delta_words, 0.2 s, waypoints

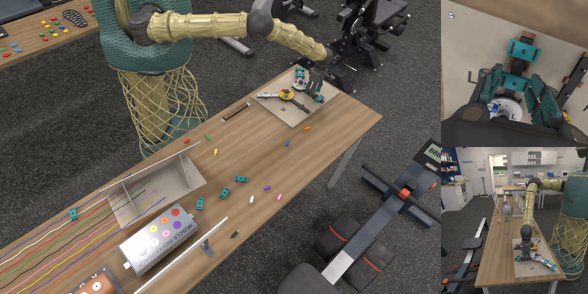R 535 1186 1327, 0 100 0, -75 0 -66, 55. Base. Camera 1232, 0 79 61, 100 0 0

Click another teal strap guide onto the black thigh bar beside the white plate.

R left 2 down 5 away 2 tipaway 0 close 10
